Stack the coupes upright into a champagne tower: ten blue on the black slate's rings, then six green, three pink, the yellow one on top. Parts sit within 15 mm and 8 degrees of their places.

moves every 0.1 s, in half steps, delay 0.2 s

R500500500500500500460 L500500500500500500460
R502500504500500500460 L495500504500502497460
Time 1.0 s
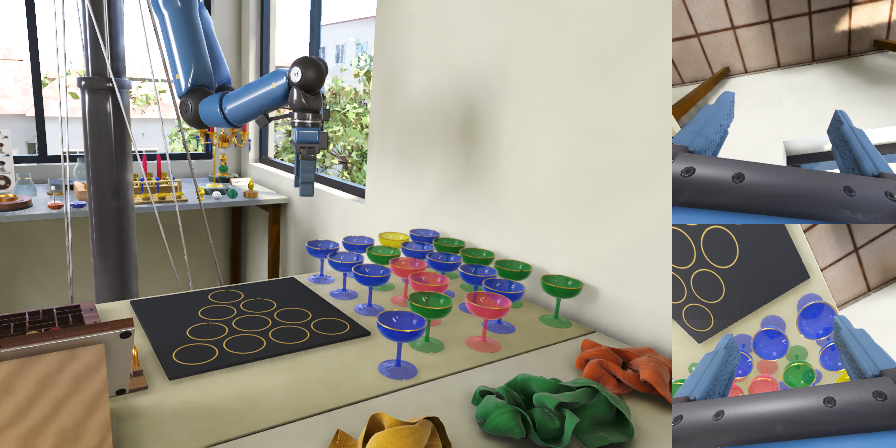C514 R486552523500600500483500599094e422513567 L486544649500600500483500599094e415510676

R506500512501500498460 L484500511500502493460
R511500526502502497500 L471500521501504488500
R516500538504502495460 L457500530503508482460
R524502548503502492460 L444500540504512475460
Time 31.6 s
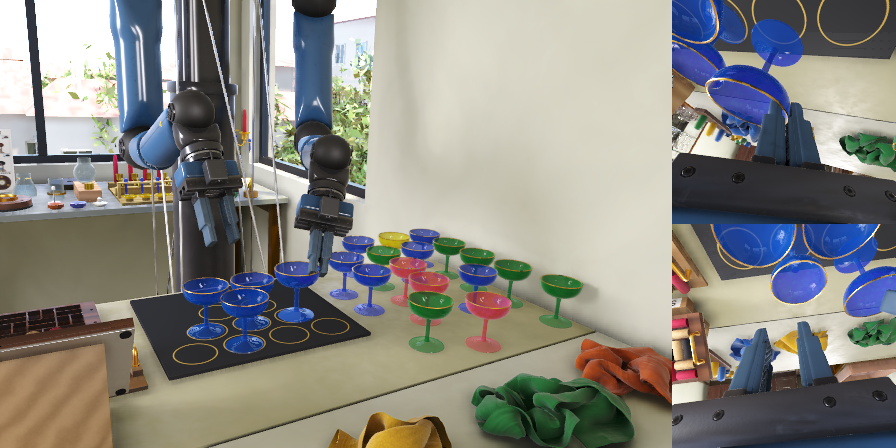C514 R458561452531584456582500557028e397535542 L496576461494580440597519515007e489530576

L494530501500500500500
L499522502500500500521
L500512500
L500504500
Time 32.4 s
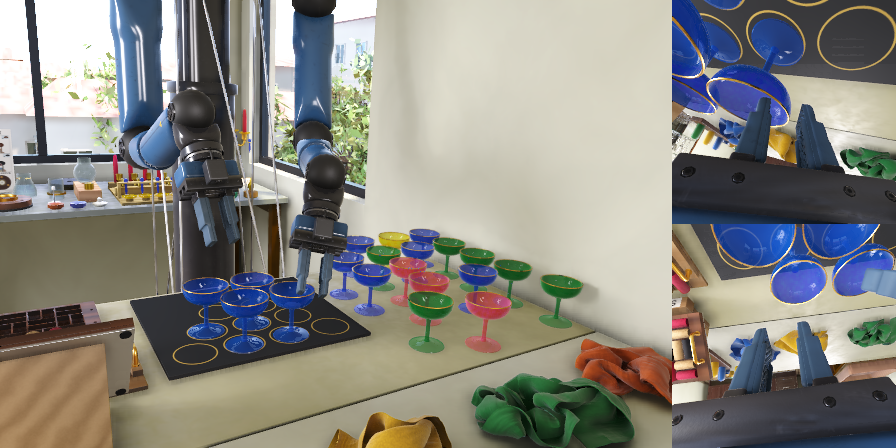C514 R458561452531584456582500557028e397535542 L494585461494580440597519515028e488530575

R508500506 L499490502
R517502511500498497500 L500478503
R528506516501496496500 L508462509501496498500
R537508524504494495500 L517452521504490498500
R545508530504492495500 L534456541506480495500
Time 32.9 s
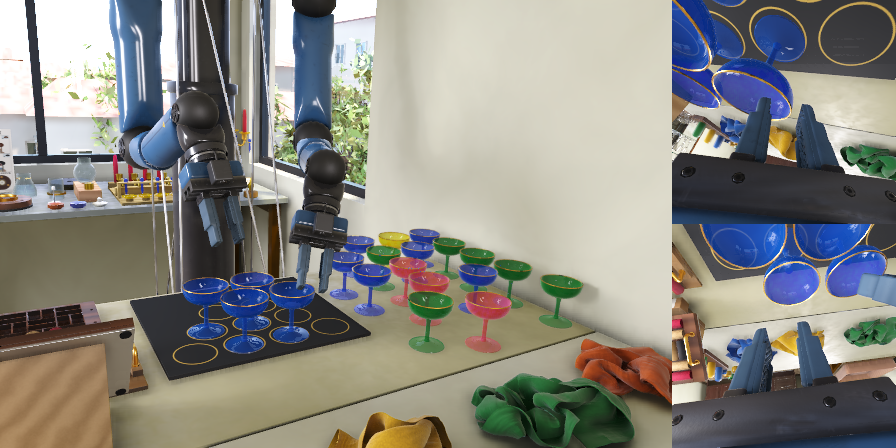C514 R461562454532584456582499558028e397535542 L494582462494580441597519516028e488530576

R551510532502490494500 L550464563508470493500
R553510533501492496500 L558472572509466492500
R553510536501492496500 L561478575509464492500
R555510534502490497500 L560482573510464493500
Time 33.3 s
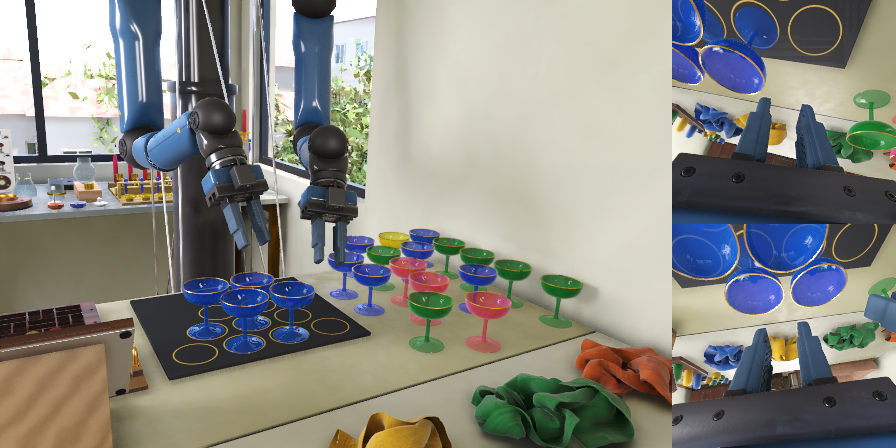C514 R472564460538583460578494562028e397535542 L503573473507583445593514533028e488532583

R553510533502490497500 L558486572510466493500
R553510533502492494500 L560492573512464494500
R552512534502492497500 L557498574512464494500
R553510533502490497500 L557504574514464495500
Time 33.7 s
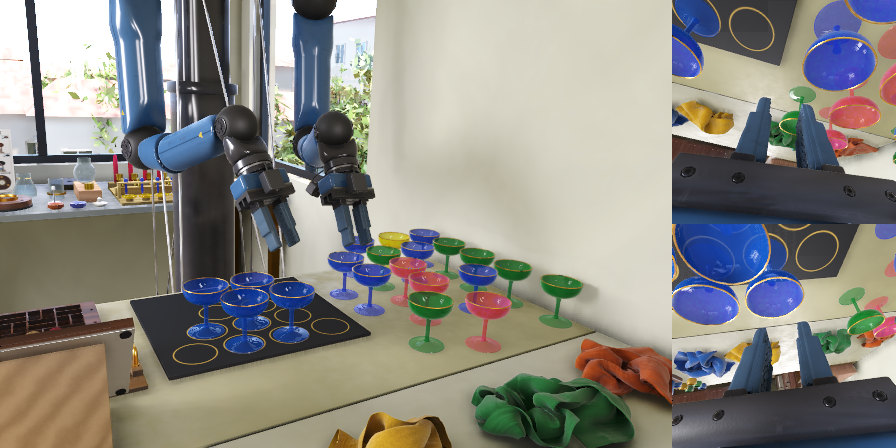C514 R484566468543583463573492567028e399535540 L516569489525586455582506558028e487534592

R555510534502490497500 L557510574512464497500
R553510533502492497500 L555512572512466497500
R552510534501490496500 L555514572511466498500
R552510534504490495500 L555510572513464500500
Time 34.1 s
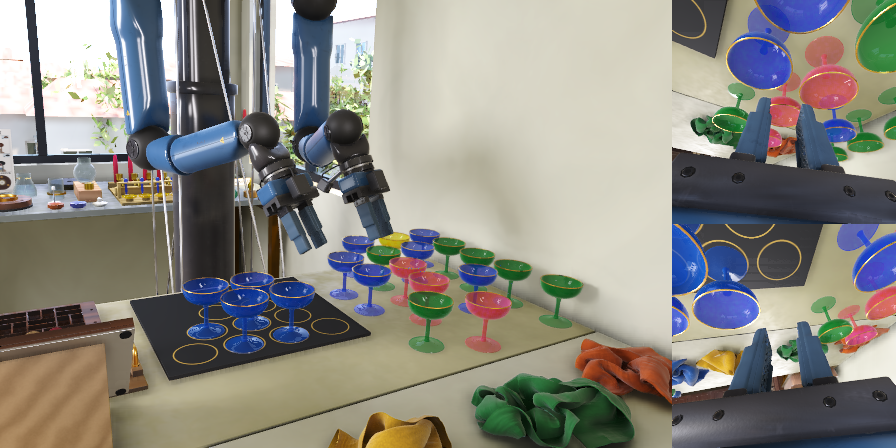C514 R496569475547582468569489572028e402534538 L528570505537588472563498578028e487534597

R553510536504492495500 L555506572513464500500
R555510534504492495500 L554506571513466500500
R551510532504490495500 L551506569513466500500
R544508528505492496500 L542506557512470501500
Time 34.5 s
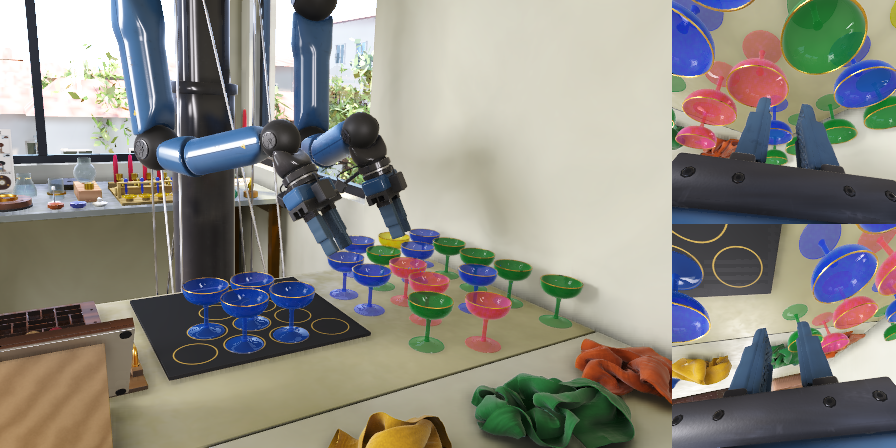C514 R507571483551581473563486576028e406534537 L541572522542590491540490591028e487534600

R535506524504494498500 L533504545512478501500
R523504515502496497500 L523502530510486500500
R513502510 L512500517506492499500
R505502504501498498500
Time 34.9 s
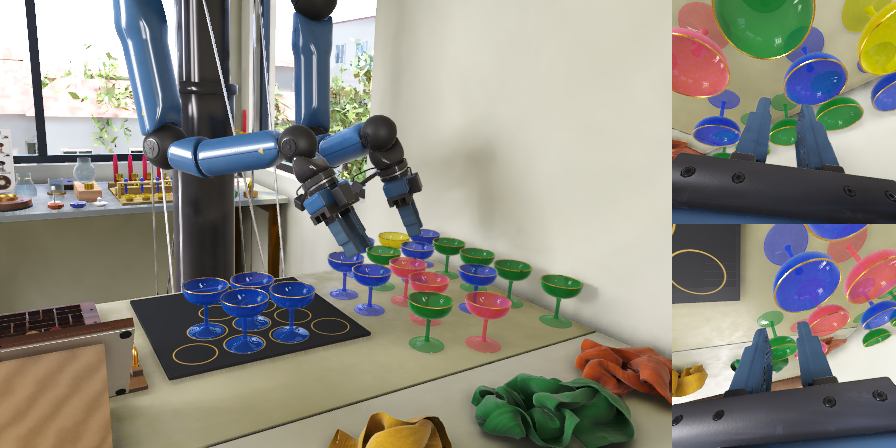C514 R517573489555581478559482579028e412533535 L549574533542591507521482596028e488534599

hold
L500500500
hold
R500500500
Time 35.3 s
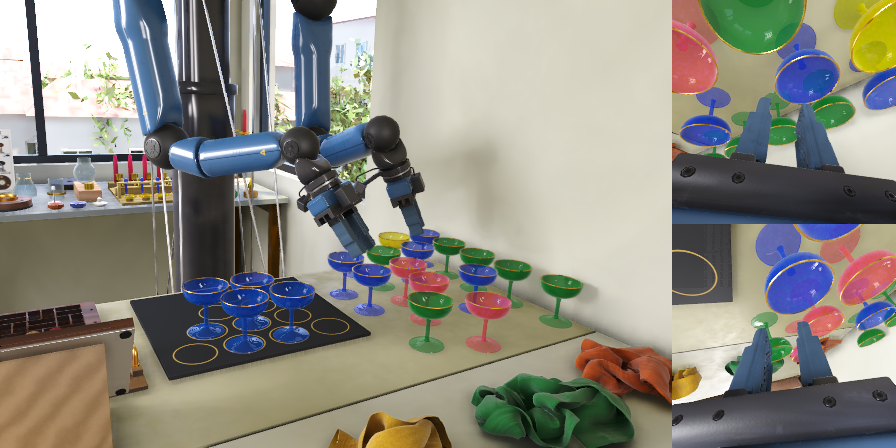C514 R518574490556580479558481579028e412533535 L550574535542590510519481596028e488534598

R501512498
R505528496
R505540496
R502548497
R501542498
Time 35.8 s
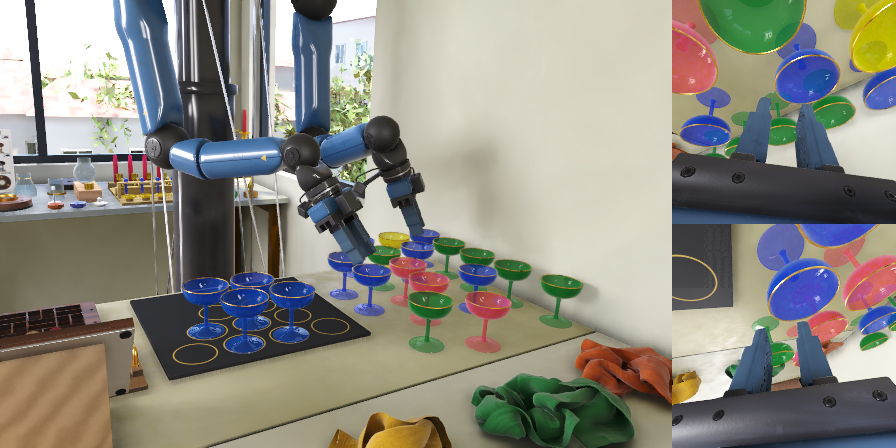C514 R518578489556580479558481579028e413533535 L550574535542590510519481596028e488534598

R500532500500500500472
R500518500
R500506500
hold
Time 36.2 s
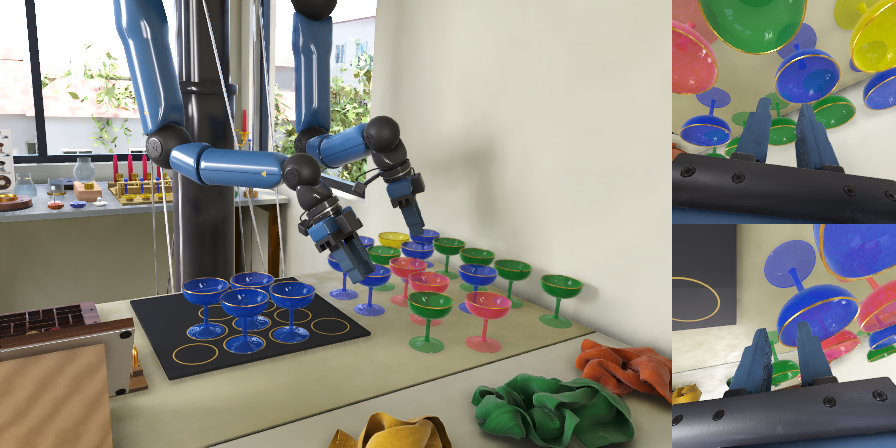C514 R519586489556580479558481579028e413533534 L550574535542590510519481596028e488534598

hold
hold
hold
hold
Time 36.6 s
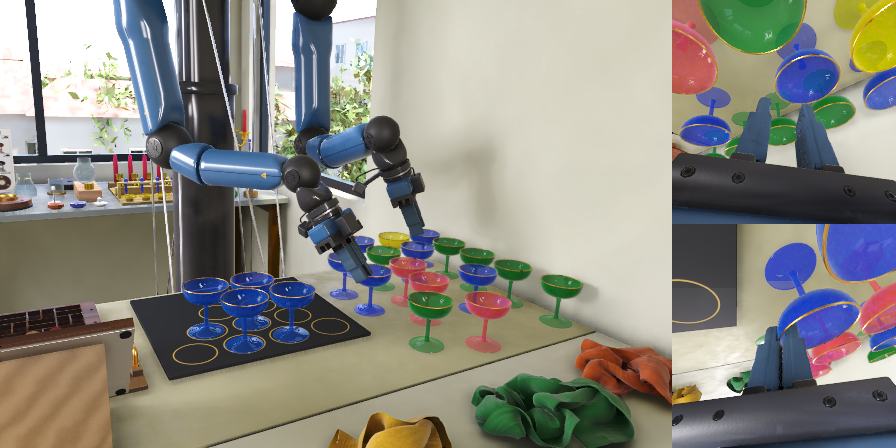C514 R519587489556580479558481579007e414533534 L550574535542590510519481596028e488534598

R500490500
R499478502
R498458499
R495440496
R488422489500504500500
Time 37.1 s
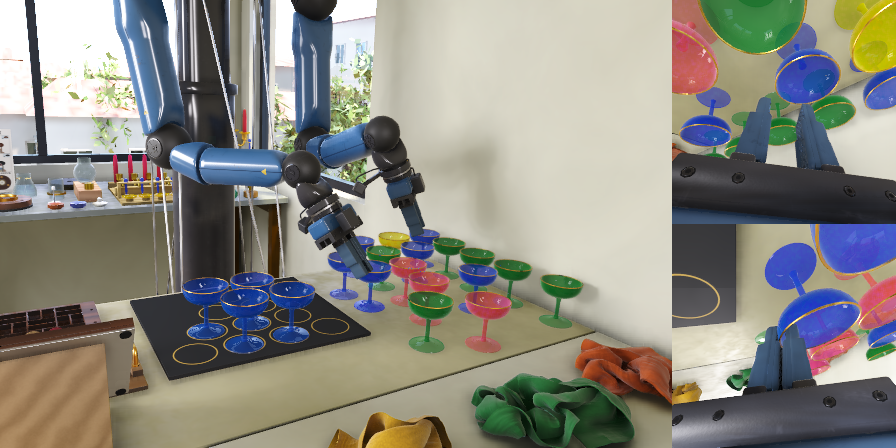C514 R519584489555580479558481579007e413533535 L550574535542590510519481596028e488534598

R476412479500506500500
R461416465500508500500
R446430452500510500500
R434450442500514500500
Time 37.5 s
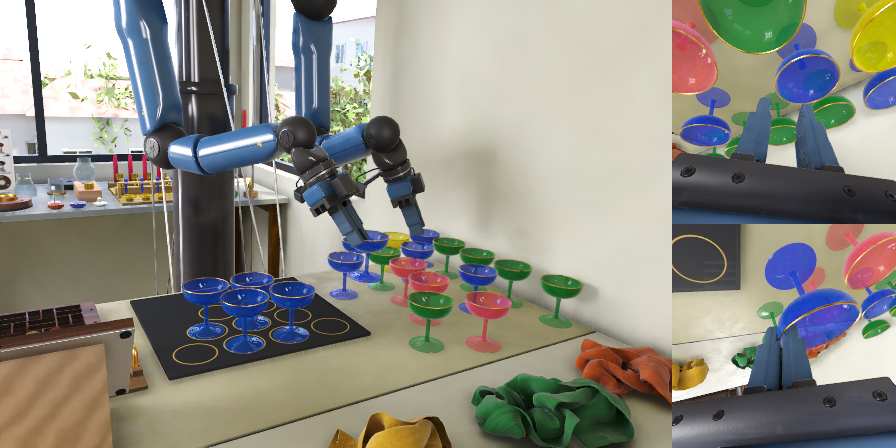C514 R515566485555580477560481578007e412533534 L550574535542590510519481596028e488534598

R427466437500516500500
R421476435500516500500
R419484435500514500500
R417488437498514499500
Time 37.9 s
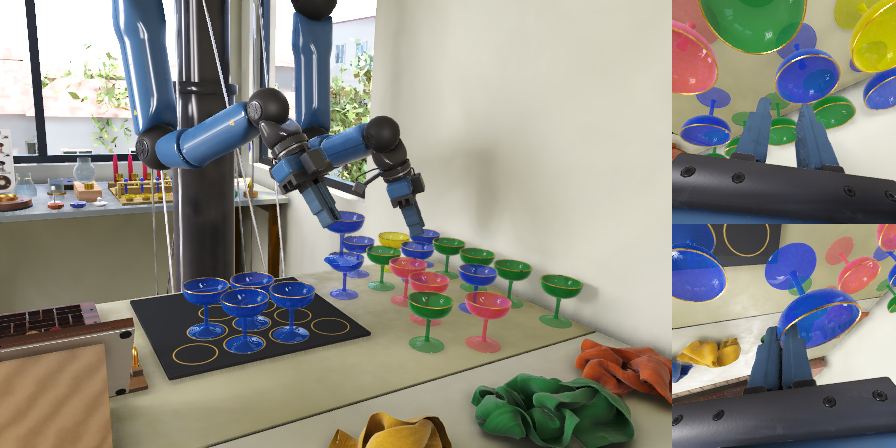C514 R500556472552581472568481571007e409533534 L550574535542590510519481596028e488534598

R415486440498516499500
R413484446500516500500
R413484446500514500500
R412486448500514500500
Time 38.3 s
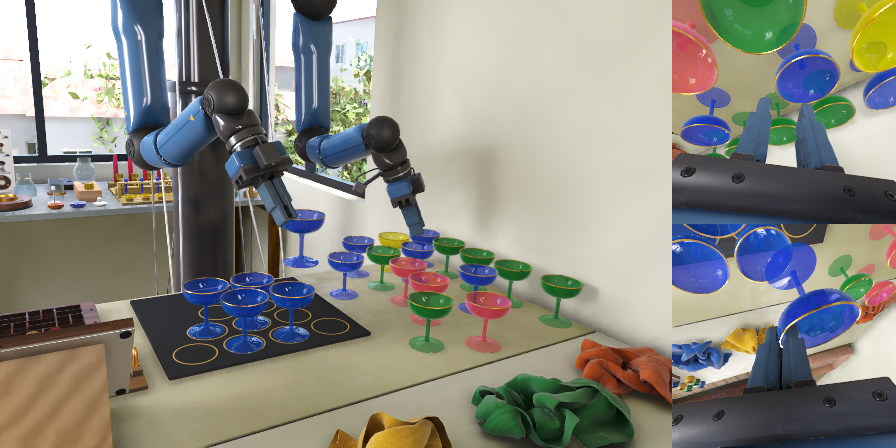C514 R481553459549580466575481563007e403534535 L550574535542590510519481596028e488534598

R410490449499516502500
R412494448499518502500
R413502446500518500500
R416520446500518500500
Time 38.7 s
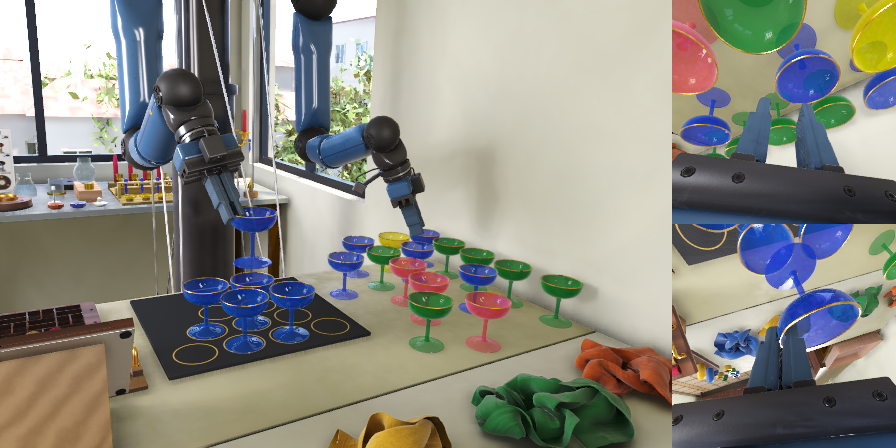C514 R461550447545580461582481554007e400534535 L550574535542590510519481596028e488534598

R424542452500520500500
R440566464500522500500
R461582478500520500500
R480578493499514502500
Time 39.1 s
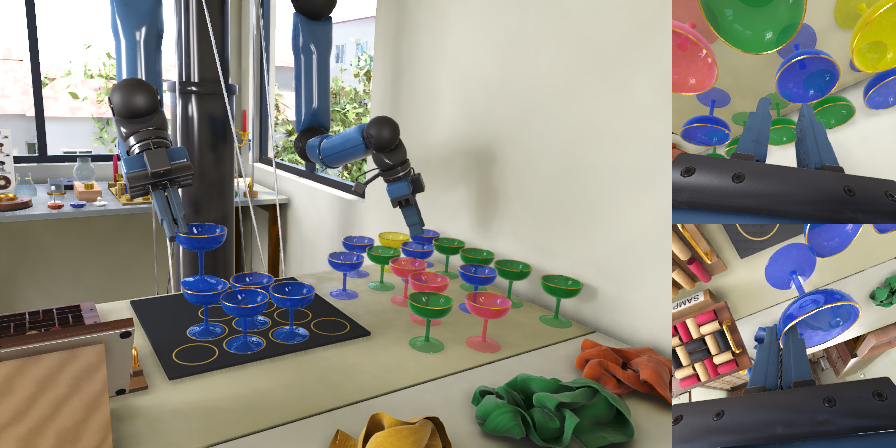C514 R444557436539580455589481542007e399534535 L550574535542590510519481596028e488534598

R494564501499510502500
R500544503500506500500
R502526504
R502512504
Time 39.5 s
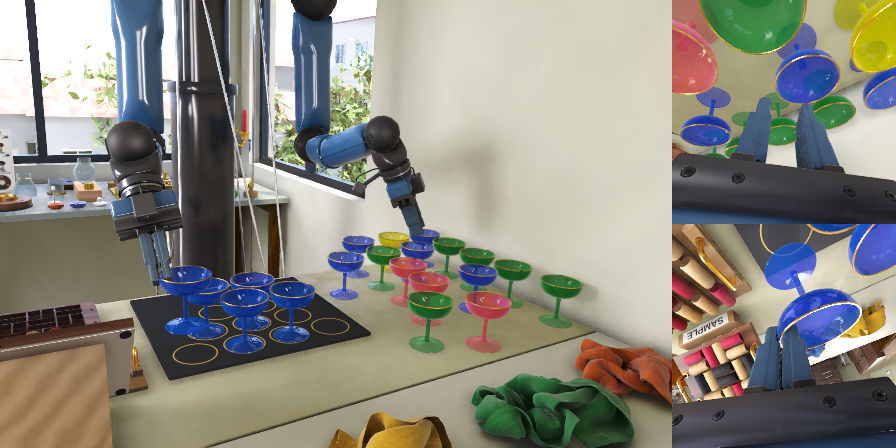C514 R440573434533580451593482533007e397535539 L550574535542590510519481596028e488534598

hold
hold
R500498500
R500500500 L500502500
R502508504 L504514501
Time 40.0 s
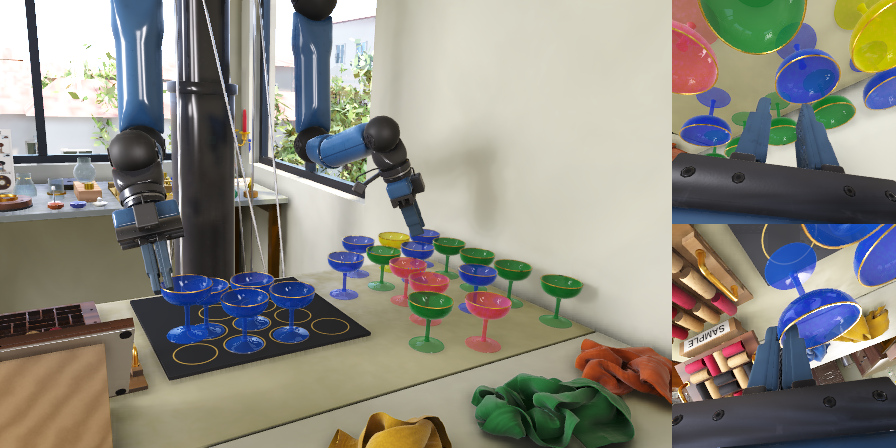C514 R440576434533581451593481532007e397535540 L550574535542590510519481596028e488534598

R506516509498502499500 L506528502
R507526510 L506540502
R507532508 L504548501
R504530505 L502544501
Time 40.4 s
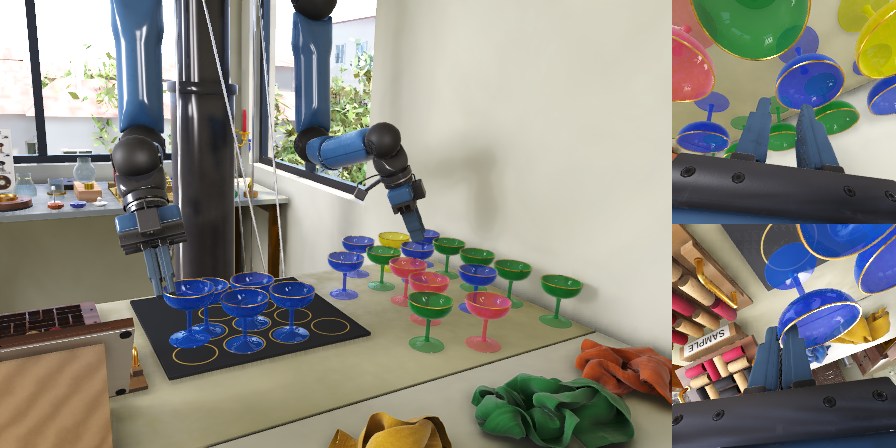C514 R441578435533580450593481532007e397535541 L551578535542590510519481596028e488534598

R502524501500500500521 L500532500500500500472
R500514500 L500518500
L500508500
hold
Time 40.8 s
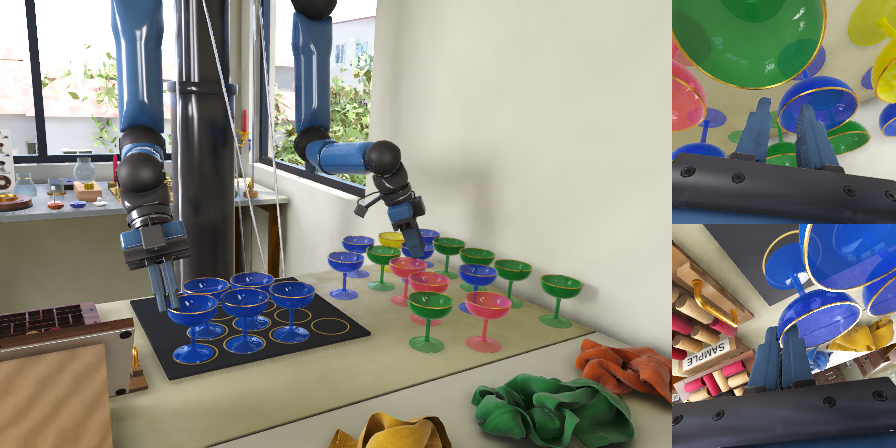C514 R442585436533580450593481532007e397535541 L552587535542590510519480596028e488534599

hold
hold
hold
hold
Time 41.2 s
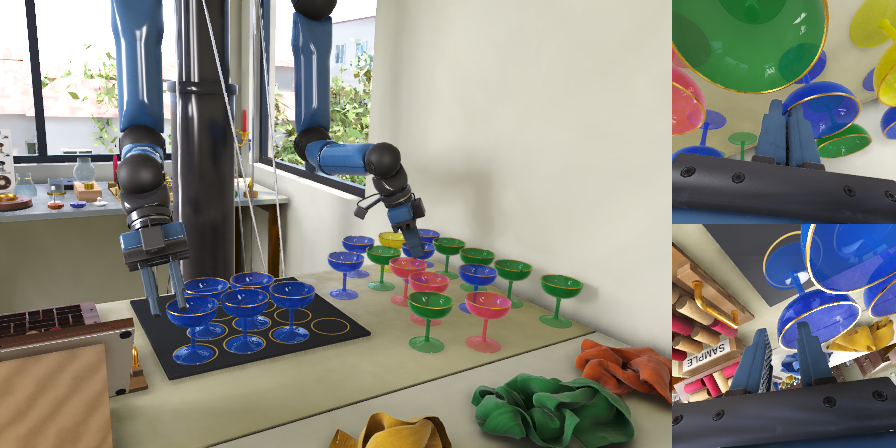C514 R441585436533580450593481532028e397535541 L552587535542590510519481596007e488534599

R500500500
hold
R500500500
hold
R500498500 L500494500
R500492500 L500484500
R500484500 L500466500
R499474502 L498448499
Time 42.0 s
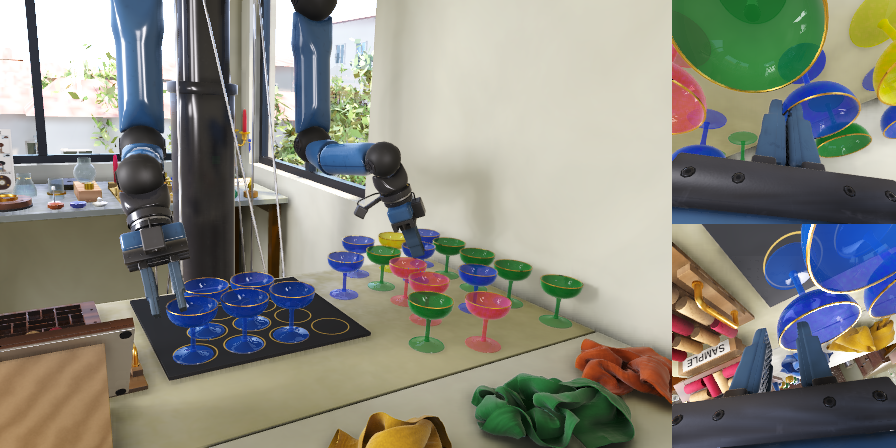C514 R441585436533580450593481532028e397535541 L552587535542590510519481596007e488534599

R502464504500498500500 L496426495500506500500
R507458508500496503500 L496406489500516500500
R513456513499494504500 L493408482500524500500
R519458517498492506500 L487430477500532500500
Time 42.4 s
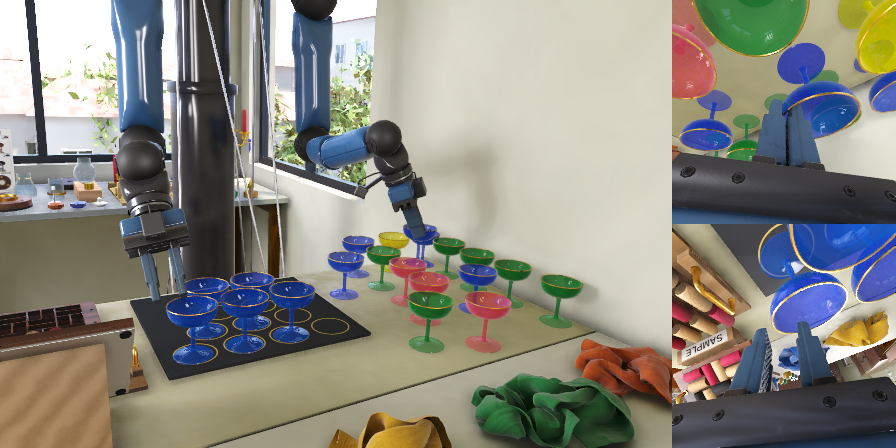C514 R442578437533580450593482533028e397535542 L551573534542591508523481596007e488534598

R525462524500488507500 L485452473501536498500
R528466526498486509500 L483468472501536498500
R531470529497486510500 L480478470500536500500
R531474529498486509500 L477486470500538500500
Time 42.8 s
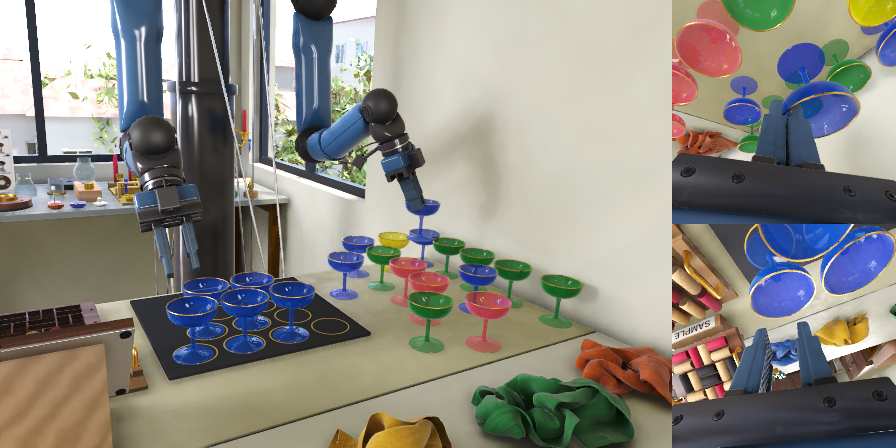C514 R446569441533581452591487540028e396535542 L549559529543590498545481587007e489534597

R531476529498486509500 L475492471500536500500
R533478530497486510500 L469496469500536500500
R529482527497486508500 L464498465500536500500
R523486523498488506500 L460498464500536500500
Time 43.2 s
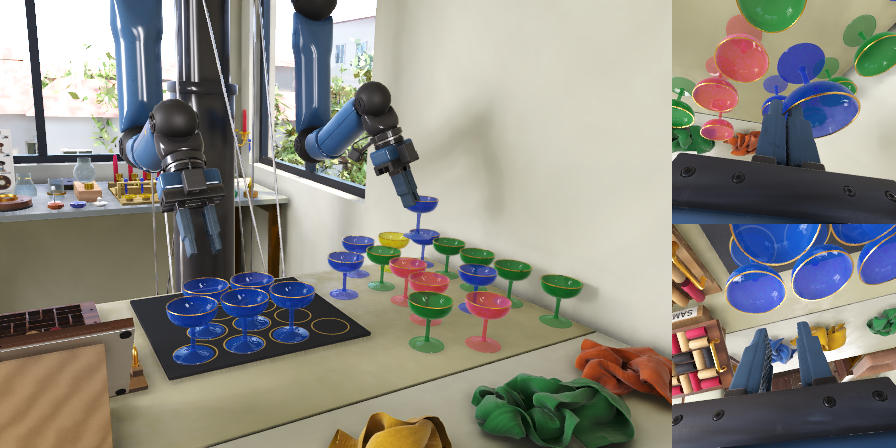C514 R453564448531583454587495549028e396535542 L543557522540590486568481571007e488534597

R515490517498492506500 L452496461500538500500
R511494508 L444496458500538500500
R505498504500498500500 L438498455500536500500
R502500501500498500500 L433500456500536500500
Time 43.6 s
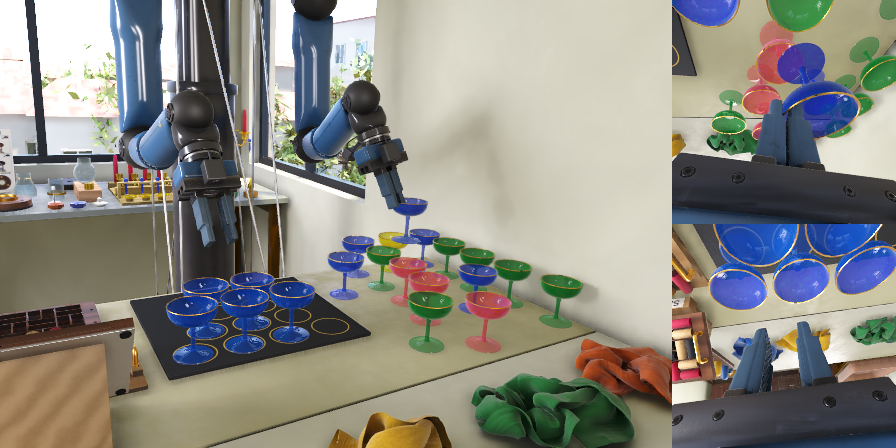C514 R458561452531584454583500556028e397535542 L533556514535590475585481549007e487534597

L428502455500536500500
L426506456499536502500
L428510460499536502500
L430514464500536500500
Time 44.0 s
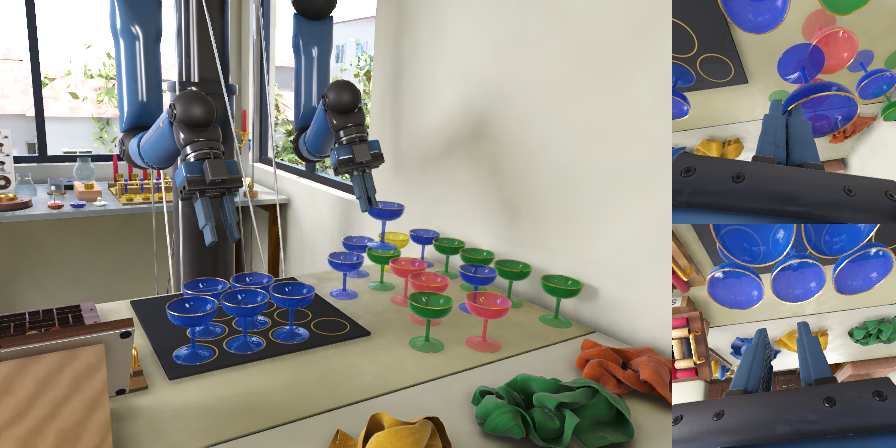C514 R459561452531584455583500556028e397535542 L518557503526590466595481523007e487534596

L433518466500538500500
L437522470500538500500
L441526475500536500500
L443530479500536500500
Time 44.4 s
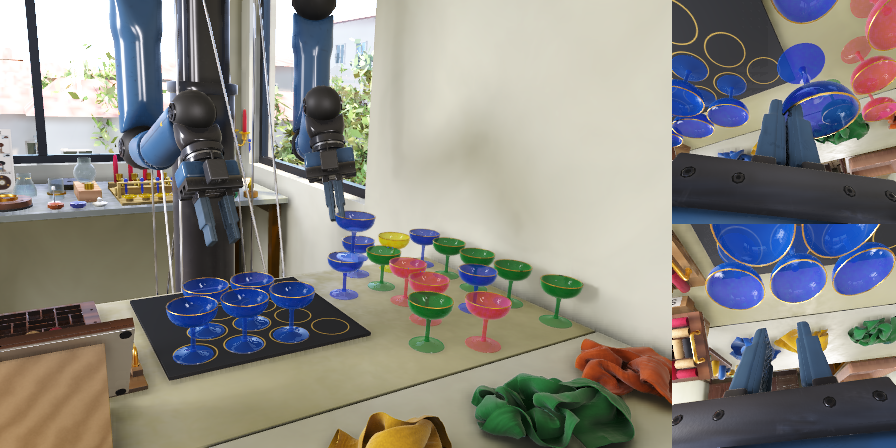C514 R459561452531584455583500556028e397535542 L503561495516591460598481495007e486534594

L441534482499536502500
L441536485499536502500
L446536489500534500500
L454534490498528499500
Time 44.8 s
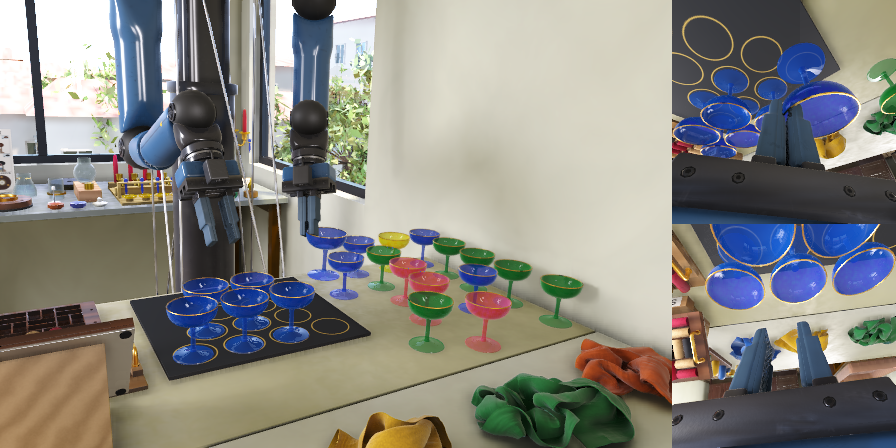C514 R459561452531584455583500556028e397535542 L489568491504590458593482468007e485534593

L465526493498520499500
L477516497500512500500
L488506499500506500500
L496502499
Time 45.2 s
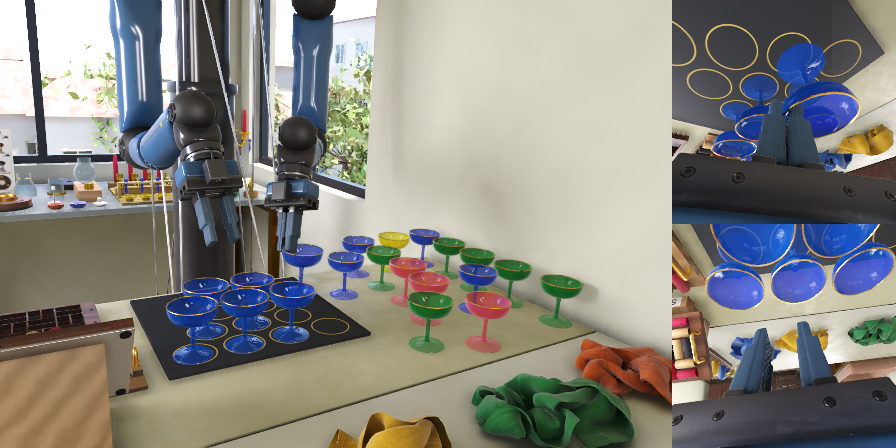C514 R459561452531584455583500556028e397535542 L480575489496590457585481451007e485534593

hold
hold
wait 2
L498508496
L494518491
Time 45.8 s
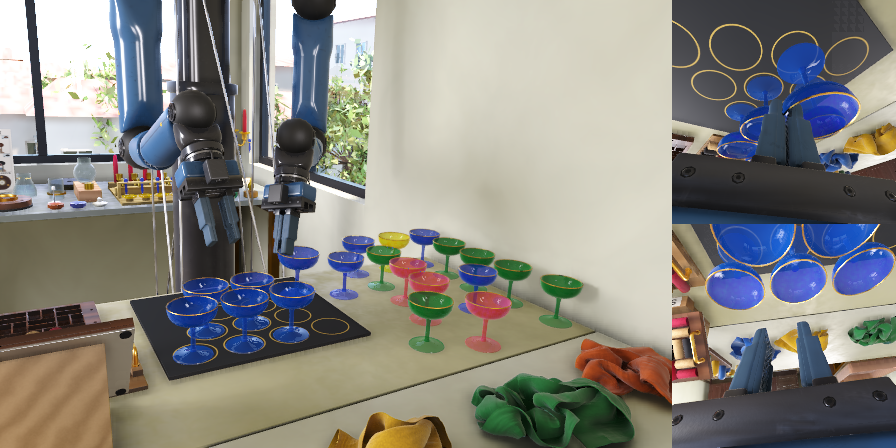C514 R459561452531584455583500556028e397535542 L479576488495590458584481450007e485534592

L494528491
L495534494
L497530498
L498524499498500499522
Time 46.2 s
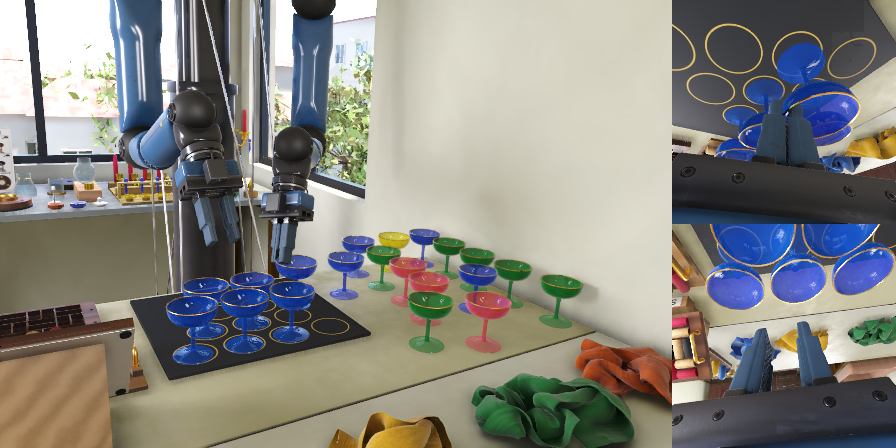C514 R459561452531584455583500556028e397535542 L478581487495590458584481450007e485534591

R499498502 L500514500
hold
L499502502
hold
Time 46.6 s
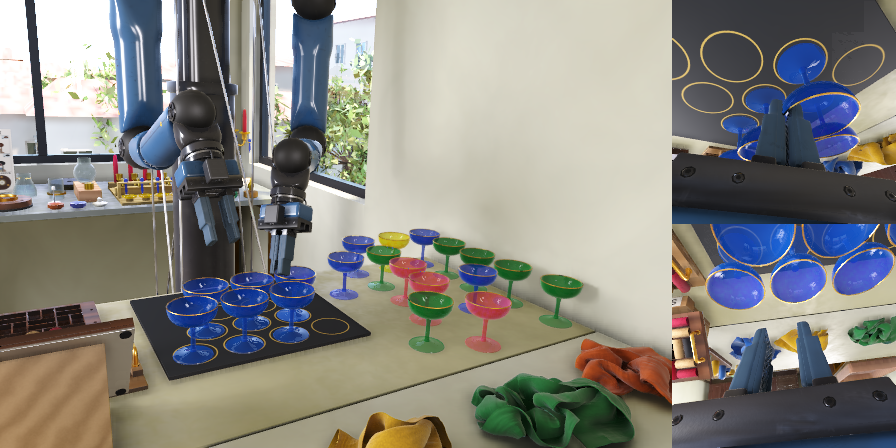C514 R458561452531584455583500556028e397535542 L478585486496590457584480450007e484534591

hold
hold
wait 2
R504500508500496500500 L500492500
R509502517499490502500 L502484501
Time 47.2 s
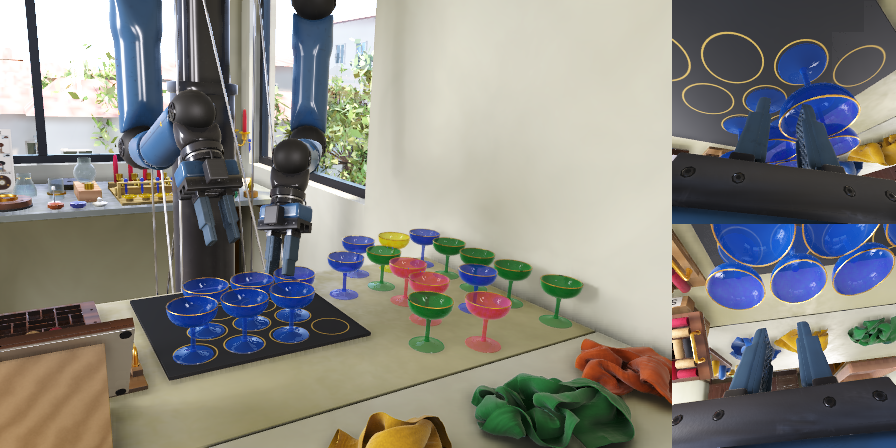C514 R458561452531584455583500556028e397535542 L478586486496590457584480450029e484534591

R517504531498482503500 L502472501
R523504543498476503500 L505460504
R528506552498470503500 L517452513500492503500
R531508559496466502500 L533452525500482503500
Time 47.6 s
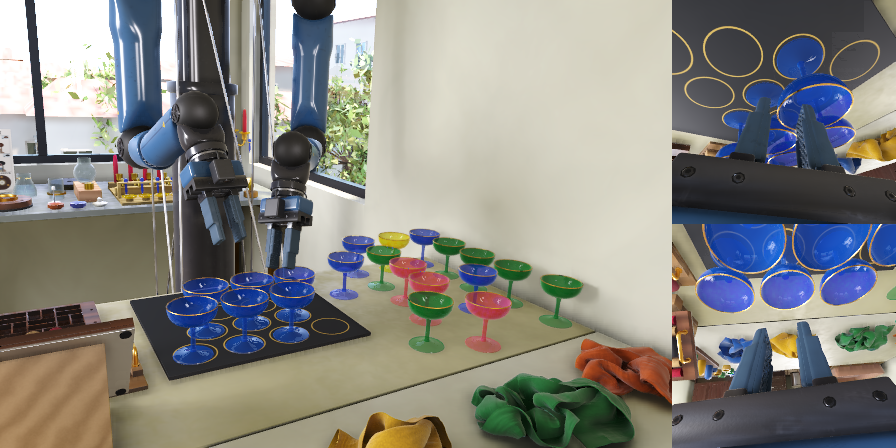C514 R461561457534584457576502565028e395535544 L478581486496590457584480450029e484534591

R534506561497464500500 L546456532499478504500
R533506563497464500500 L549460535499476504500
R533508563497464500500 L550464536499476504500
R531508561499464502500 L550466536499476504500
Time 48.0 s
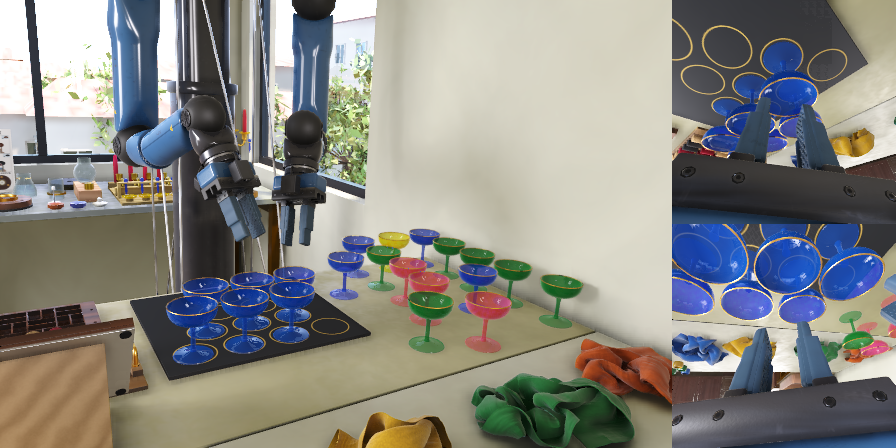C514 R468563470543583465557505582028e391534548 L486571492499590456591483462029e485534595

R532506560497464500500 L549470535498476503500
R533508563497464500500 L549472535498476503500
R533508563497464500500 L549472535496476505500
R533506563498464499500 L549474538496476505500
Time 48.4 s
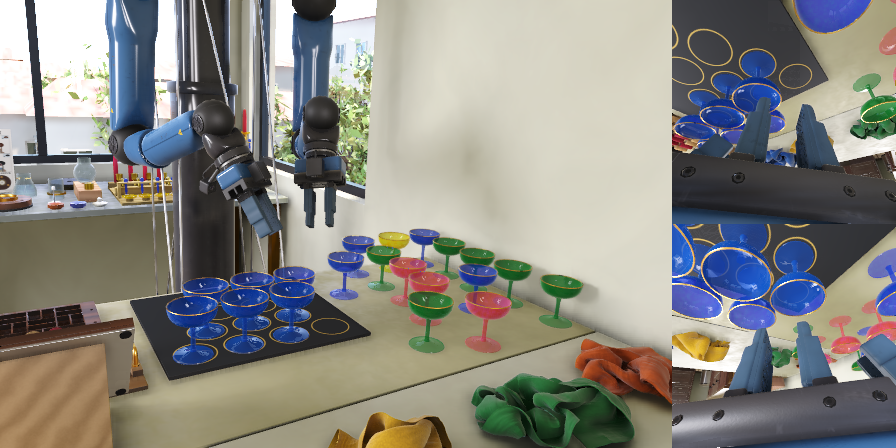C514 R475565484551583476532508594028e388534550 L497564500504589455597485479029e485535602

R533506563498464499500 L549478535498474503500
R531508561498466499500 L549482535498474503500
R531508561500466500500 L549482535498476503500
R531508561500464500500 L548486536498476503500
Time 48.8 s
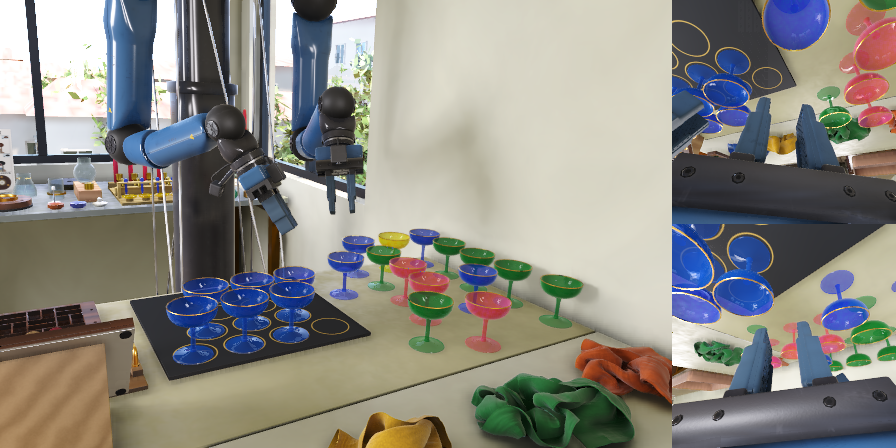C514 R483566498556582489506510599028e386534550 L508558508509588454599489499029e484535607

R533506563498464499500 L549488538496476502500
R531506561498464499500 L550490536497476500500
R531508561498464499500 L549490535497476500500
R531508561498464499500 L549488535496476502500
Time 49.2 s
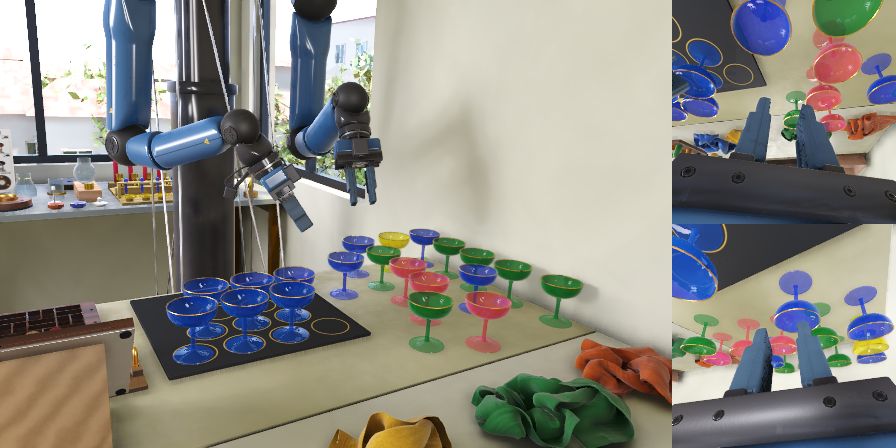C514 R489568510557582502482510598028e387534548 L518555516515588454598491515029e482534612

R531506561498464499500 L548488536496476502500
R531506561498464499500 L548488536497476500500
R531506561498464496500 L549486535497474500500
R528506562500466497500 L550484536496474502500
